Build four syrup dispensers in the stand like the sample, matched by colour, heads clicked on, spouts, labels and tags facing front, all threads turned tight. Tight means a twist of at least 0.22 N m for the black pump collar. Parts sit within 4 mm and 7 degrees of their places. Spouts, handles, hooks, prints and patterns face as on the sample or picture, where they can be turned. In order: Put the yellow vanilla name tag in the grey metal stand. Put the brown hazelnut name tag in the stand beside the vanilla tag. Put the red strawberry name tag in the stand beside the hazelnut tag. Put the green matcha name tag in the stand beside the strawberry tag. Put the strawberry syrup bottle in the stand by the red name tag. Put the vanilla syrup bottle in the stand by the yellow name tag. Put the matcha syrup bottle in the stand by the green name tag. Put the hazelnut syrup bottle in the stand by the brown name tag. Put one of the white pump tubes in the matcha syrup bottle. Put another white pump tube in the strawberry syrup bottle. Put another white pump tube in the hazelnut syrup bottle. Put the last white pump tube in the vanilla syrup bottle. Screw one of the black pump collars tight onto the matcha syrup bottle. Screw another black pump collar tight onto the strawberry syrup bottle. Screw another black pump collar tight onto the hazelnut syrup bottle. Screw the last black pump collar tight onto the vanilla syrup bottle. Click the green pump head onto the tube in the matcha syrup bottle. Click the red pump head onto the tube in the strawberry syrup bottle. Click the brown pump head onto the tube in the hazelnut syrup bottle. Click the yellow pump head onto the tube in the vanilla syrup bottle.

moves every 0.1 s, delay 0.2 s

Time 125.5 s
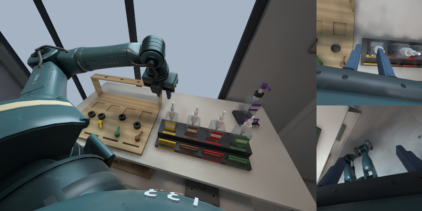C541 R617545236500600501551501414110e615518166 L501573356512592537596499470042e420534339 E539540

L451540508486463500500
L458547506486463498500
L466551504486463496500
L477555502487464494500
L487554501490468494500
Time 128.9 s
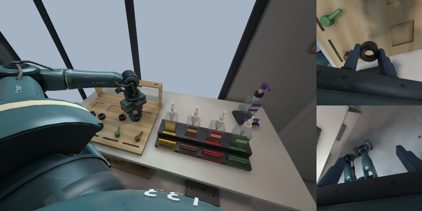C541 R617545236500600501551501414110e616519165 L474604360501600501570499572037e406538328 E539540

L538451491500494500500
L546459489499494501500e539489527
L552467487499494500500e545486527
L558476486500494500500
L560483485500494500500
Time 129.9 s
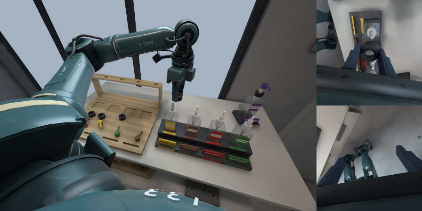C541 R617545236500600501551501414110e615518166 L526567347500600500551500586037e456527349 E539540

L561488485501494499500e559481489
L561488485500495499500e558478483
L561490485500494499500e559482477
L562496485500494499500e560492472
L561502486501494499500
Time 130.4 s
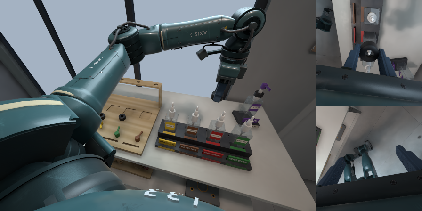C541 R617545236500600501551501414110e616519166 L560561338500600500541500591037e489518341 E539540

L552517488501495500500
L541529490500497500500
L525532495500498499500
L510527500
L502516502
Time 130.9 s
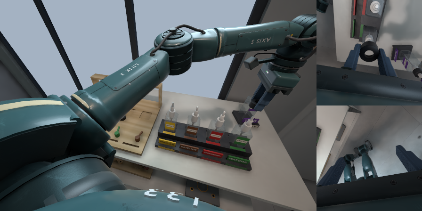C541 R617545236500600501551501414110e615518166 L587568331500600500533500594037e513523326 E539540

hold
hold
hold
L499514501
L499527501
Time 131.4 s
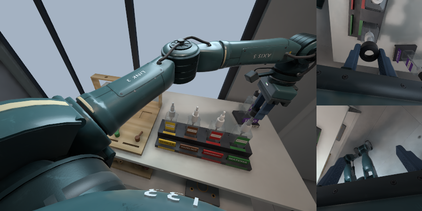C541 R617545236500600501551501414110e615519166 L589574331501600500532500595037e513525326 E539540

L500529501
L500523500
L500519500
L500516500501502500500
L500509500500510500500
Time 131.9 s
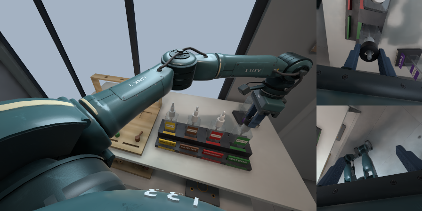C541 R617545236500600501551501414110e616519165 L588588331501600500533499595037e513531328 E539540

L500503500500520500500
L500503500500533500500
L500503500500545500500
L500503500500552500500
L500503500500555501500
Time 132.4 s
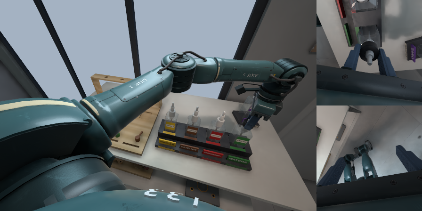C541 R617545236500600501551501414110e616519166 L588589331501600501572499569037e513533328 E539540

L500503500500556501500
L500503500500556500500
L500503500500556500500
L500503500500556501500
L500503500500556501500
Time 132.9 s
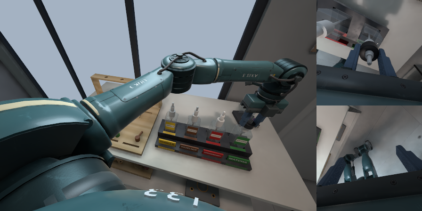C541 R617545236500600501551501414110e616519166 L589589331501600500593499462037e513533328 E539540

L499503500500556500500
L499502500500556500500
L500502500500556500500
L500502500500556501500
L500502500500556500500
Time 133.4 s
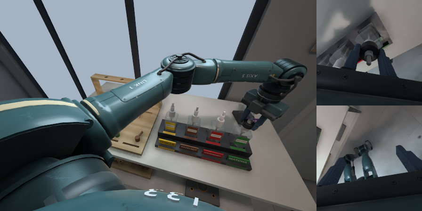C541 R617545236500600501551501414110e616519166 L588589331501600500513500401037e513534328 E539540

L499502501500556500500
L499502501500556500500
L500502501500556500500
L500502501500556500500
L500502501501556500500
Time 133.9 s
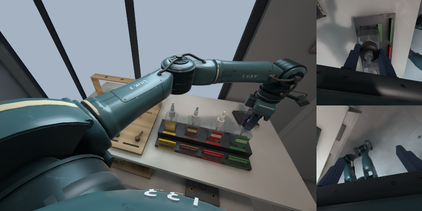C541 R617545236500600501551501414110e616519166 L588589331500600500420500439037e513534328 E539540

L500502501500556500500
L500502501500557500500
L500502501500556500500
L500502501500556500500
L500502501500556500500
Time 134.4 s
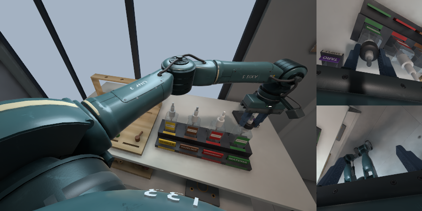C541 R617545236500600501551501414110e616518166 L588589331500600500404500529037e513535328 E539540

L500502501500553500500
L500502500500547500500
L500502500500537500500
L500502501500525500500
L500502501500512500500
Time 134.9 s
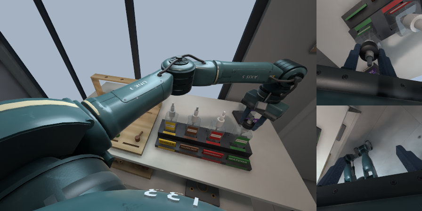C541 R617545236500600501551501414110e616519166 L588590331501600500463500593037e513535328 E539540

L500502501500504500500
hold
hold
L500502500500500500511
hold
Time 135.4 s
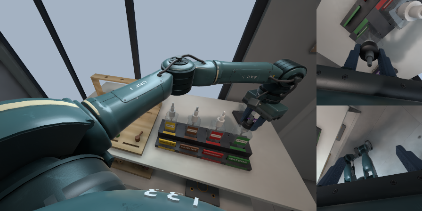C541 R617545236500600501551501414110e616519166 L588590331501600500474500597037e513535328 E539540

L500501501
hold
L500499500500494500500
L501499500500485500500
L501500500500472500500
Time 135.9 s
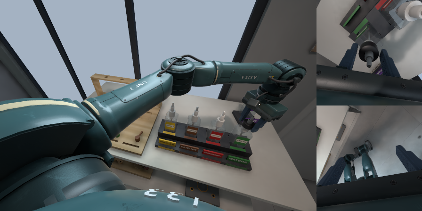C541 R617545236500600501551501414110e615518166 L588590331501600500468500595048e513535328 E539540

L500500500500459500500
L500500499500450500500
L500500500500445500500
L500500500500443500500
L500500500500442500500
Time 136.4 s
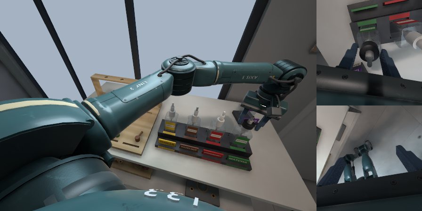C541 R617545236500600501551501414110e615518166 L589590331500600500411500546048e513535328 E539540

L500499499500443500500
L500499500500443500500
L500500500500443500500
L500500500500442500500
L500500500500442500500
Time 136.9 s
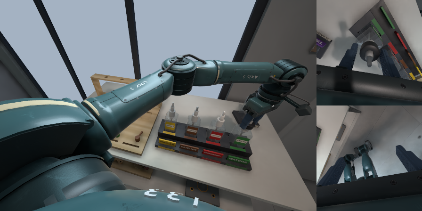C541 R617545236500600501551501414110e615518166 L588590331500600500418500443048e513535328 E539540

L500500500501443500500
L500500500501443500500
L500500499500443500500
L500500500500443500500
L500500500500442500500
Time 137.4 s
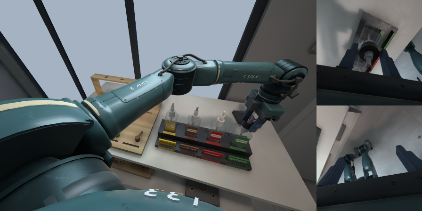C541 R617545236500600501551501414110e615518166 L589590331500600500512500401048e513534328 E539540

L500500500500442500500
L499500500500443500500
L500500500500445500500
L500500500500447500500
L500500500500456500500
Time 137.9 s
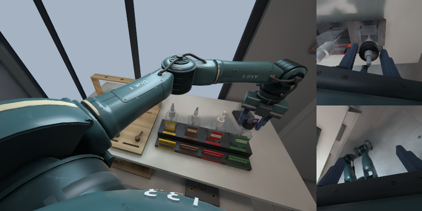C541 R617545236500600501551501414110e615518165 L589590331500600500596500474048e513534328 E539540

L500500500500469500500
L500500500500481500460
L500500500500492500460
L500500500500498500460
L500500500500500500490
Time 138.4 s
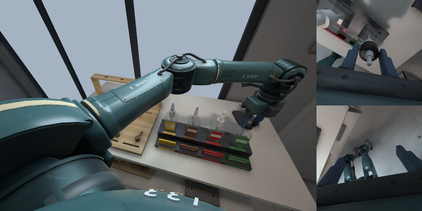C541 R617545236500600501551501414110e615518166 L588590331501600500599499515038e513534328 E539540

L500500500500506500490
L500500500500516500490
L500500500500528500500
L500500500500541500500
L500500500500550500500
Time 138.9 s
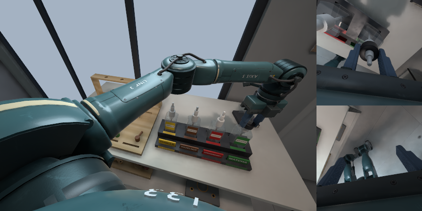C541 R617545236500600501551501414110e615518166 L588590331501600500600499492038e513534328 E539540

L500500500501555500500
L500501500501557500500
L500501500500557500500
L500501501500557500500
L500501500500557500500
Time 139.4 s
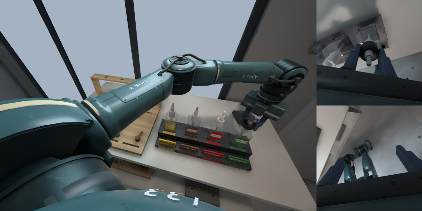C541 R617545236500600501551501414110e616518166 L588590331500600500536500407038e513534328 E539540

L500501500500557500500
L500501500500557500500
L500501500500557500500
L500501500500557500500
L500501500500557500500
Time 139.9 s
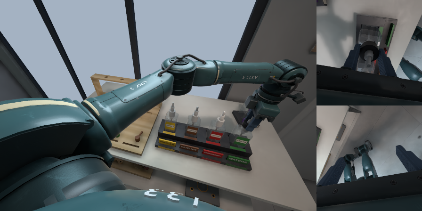C541 R617545236500600501551501414110e615519166 L588590331500600500443500418038e513535328 E539540

L500501500500557500500
L500501500500557500500
L500501500500557500500
L500501500500558500500
L500501500500557500500
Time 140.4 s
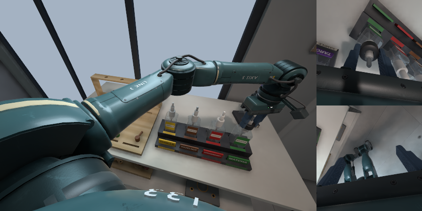C541 R617545236500600501551501414110e616519166 L588590331501600501401500512038e513535328 E539540

L500501500500555500500
L500501500500552500500
L500501500500544500500
L500501500500531501500
L500501500500519501500
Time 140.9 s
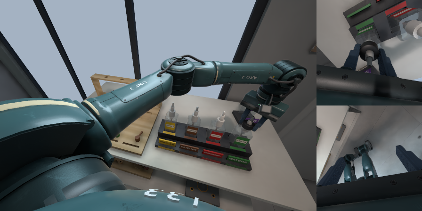C541 R617545236500600501551501414110e615519166 L588590331501600501455500589038e513535328 E539540

L500501500500508500500
hold
hold
L500501500500500500510
hold
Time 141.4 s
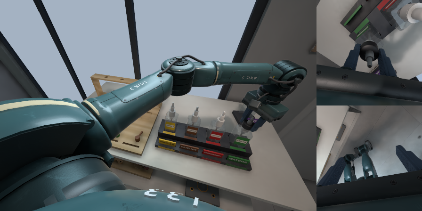C541 R617545236500600501551501414110e616519166 L589590331501600501471500596038e513535328 E539540

hold
L500500501500499500500
L500499501500494500500
L500499500500485500500
L500500500500472500500
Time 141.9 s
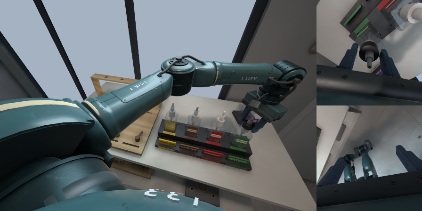C541 R617545236500600501551501414110e615518166 L588590331501600500467500594048e513535328 E539540

L500500500500459500500
L500500500500450500500
L500500500500445500500
L500500500500443500500
L500499500500443500500
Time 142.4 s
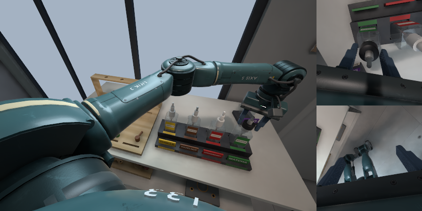C541 R617545236500600501551501414110e615518166 L588590331500600501406500533048e513535328 E539540

L500499500500443500500
L500500500500444500500
L500500499500443500500
L500500499500443500500
L500500500500443500500
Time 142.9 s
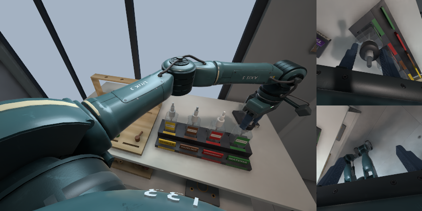C541 R617545236500600501551501414110e615518165 L588590331500600500419500441048e513535328 E539540

L500500500501443500500
L500500500501443500500
L500500500500443500500
L500500500500443500500
L500500500500444500500
